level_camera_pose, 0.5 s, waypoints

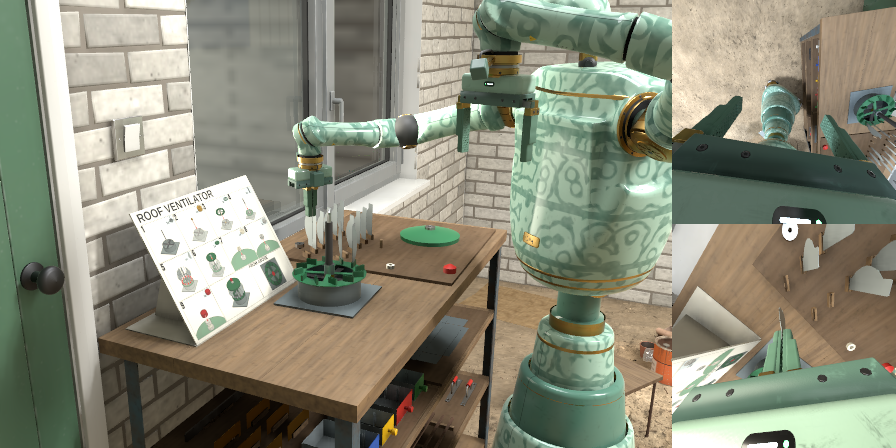R -69 463 1709, -1 100 1, 84 0 54, 1. L 258 188 1080, 0 100 0, -69 0 72, 110. Base. Camera 621, 0 28 96, 100 0 0
R483616677499600501584500554001 L565547520500600500431500572110 B500500500

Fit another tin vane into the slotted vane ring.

R492605646500600501576500565000
